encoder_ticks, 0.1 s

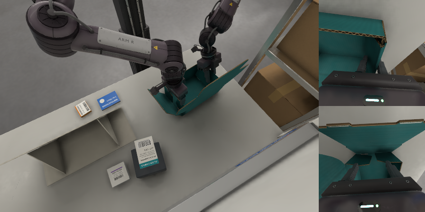R joints 75 35 -107 92 -59 -10 55, 444 -126 96, 2 11 -99, -100 1 -1, 82. L joints 65 33 -112 97 -34 -44 135, 460 92 53, 44 -6 -89, 4 100 -5, 27. Torso joints 931. Base. Camera 710 -378 734, -38 23 -90, 61 79 -6
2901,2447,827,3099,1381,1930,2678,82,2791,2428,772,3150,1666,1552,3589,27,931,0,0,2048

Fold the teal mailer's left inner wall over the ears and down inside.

2894,2438,823,3079,1385,1935,2671,84,2782,2433,764,3128,1680,1581,3574,17,930,0,0,2048
